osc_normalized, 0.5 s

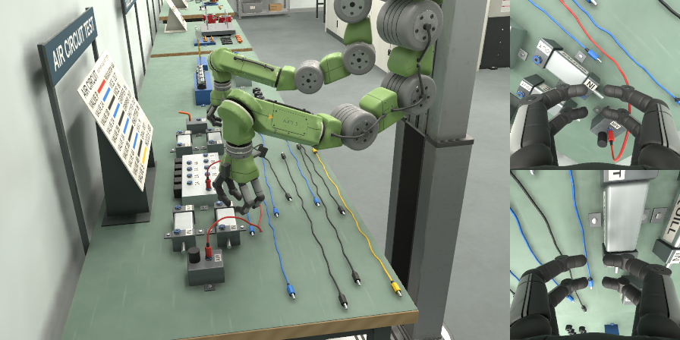R 484 -398 67, -1 -18 -98, 100 -7 0, 20, tips 18 -18 130, 18 18 131, -18 17 131, -18 -18 131. L 517 286 109, 5 -10 -99, -58 80 -11, 19, tips 18 17 131, 18 -17 130, -18 -17 131, -18 18 131. Base. Camera 613 1318 709, -12 -89 -44, -99 15 -4

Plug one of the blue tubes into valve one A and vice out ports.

[-0.137, -0.634, -0.094, -0.254, 0.030, 0.024, 0.68, 0.000, 0.000, 0.000, 0.000, 0.000, 0.000, 0.000, 0.000, 0.000, 0.000, 0.000, 0.000, -0.127, -0.257, -0.300, 0.210, -0.099, -0.617, 0.70, 0.000, 0.000, 0.000, 0.000, 0.000, 0.000, 0.000, 0.000, 0.000, 0.000, 0.000, 0.000, 0.000, 0.000, 0.000]
